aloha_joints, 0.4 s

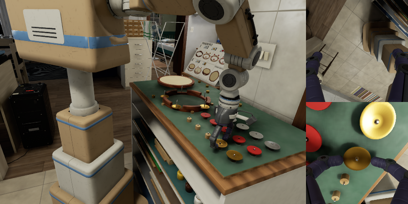R joints 85 117 -128 104 -48 -7 -89, 50 -595 908, 0 0 -100, -95 30 0, 46, tips 0 -31 130, 0 31 131. L joints -10 147 23 125 -52 44 -111, 293 339 1244, 0 0 -100, 0 -100 0, 126, tips 0 75 146, 0 -74 147. Torso joints 642. Base. Camera -533 -633 1290, 81 43 -40, 47 -88 3
[-0.176, 2.563, 0.399, 2.182, -0.913, 0.777, -1.944, 1.00, 0.000, 0.075, 0.146, 0.000, -0.074, 0.147, 1.488, 2.046, -2.226, 1.819, -0.844, -0.125, -1.551, 0.36, 0.000, -0.031, 0.130, 0.000, 0.031, 0.131, 0.642, 0.000, 0.000, 0.000]

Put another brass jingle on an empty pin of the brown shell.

[-0.176, 2.563, 0.399, 2.182, -0.913, 0.777, -1.944, 1.00, 0.000, 0.075, 0.146, 0.000, -0.074, 0.147, 1.487, 2.044, -2.224, 1.828, -0.846, -0.130, -1.542, 0.36, 0.000, -0.031, 0.130, 0.000, 0.031, 0.131, 0.642, 0.000, 0.000, 0.000]
